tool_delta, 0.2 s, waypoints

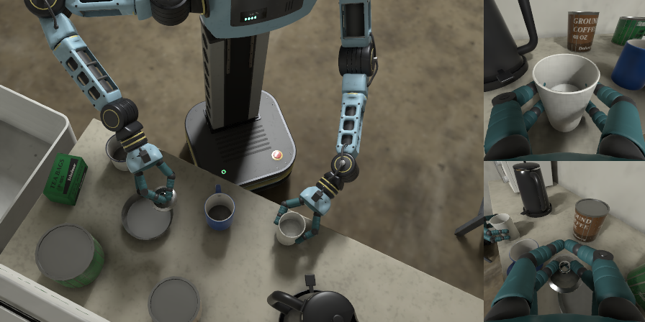R -146 1173 392, 46 48 -75, -85 -1 -53, 0, tips 19 -6 130, 19 7 130, -19 16 131, -19 -16 131. L 174 1305 345, -65 31 -69, -73 0 69, 56, tips 19 38 131, 19 -35 131, -19 -35 131, -19 37 131. Camera 1354, 3 92 38, 100 -4 0

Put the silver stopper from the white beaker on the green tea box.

R470551458482500510500t500502499i500496498m500495498r500505498 L500500500500500500486t500493500i500512499m500513498r500488498
